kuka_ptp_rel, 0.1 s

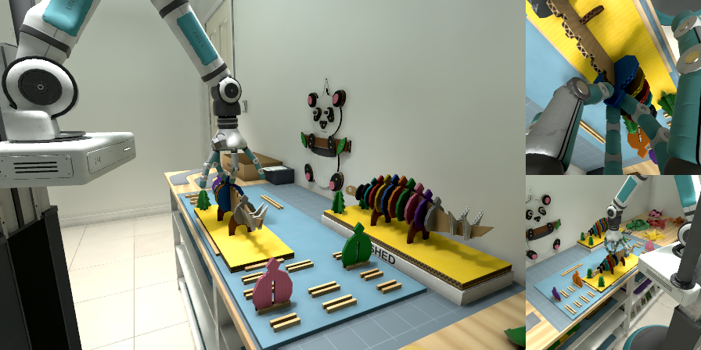R joints -24 19 127 1 33 -85, 441 170 171, 1 2 -100, -30 95 1, 13, tips 0 -13 146, 90 -29 144, 9 12 146, -9 12 146, -91 -29 144. Torso joints 750. Base. Camera 435 -670 371, 12 97 -22, 99 -13 -1

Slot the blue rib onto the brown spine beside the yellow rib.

PTP_REL {A1 -0.13, A2 -1.15, A3 -0.17, A4 -0.04, A5 1.31, A6 0.18}
GRIP(13.9)
SET_index({index_x 4.7, index_y -0.8, index_z -1.8})
SET_little({little_x -4.7, little_y -2.0, little_z -1.9})
